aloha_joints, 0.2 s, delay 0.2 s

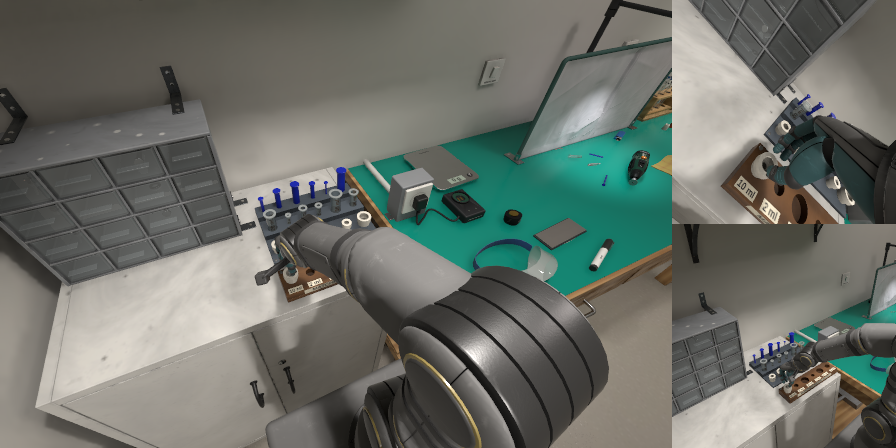R joints 6 -11 15 138 -9 16 17, 414 55 65, 0 0 -100, 100 0 0, 16, tips 13 25 104, 20 54 105, 6 54 105. Torso joints 537. Base. Head -24 46. Camera 13 126 603, 63 -28 -72, -41 -91 0
[0.113, -0.199, 0.263, 2.413, -0.161, 0.286, 0.299, 0.20, 0.013, 0.025, 0.104, 0.020, 0.054, 0.105, 0.006, 0.054, 0.105, 0.537, 0.000, 0.000, 0.000, -0.420, 0.803]

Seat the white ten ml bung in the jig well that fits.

[0.120, -0.189, 0.270, 2.415, -0.170, 0.274, 0.309, 0.16, 0.013, 0.025, 0.104, 0.020, 0.052, 0.105, 0.005, 0.053, 0.105, 0.537, 0.000, 0.000, 0.000, -0.420, 0.802]
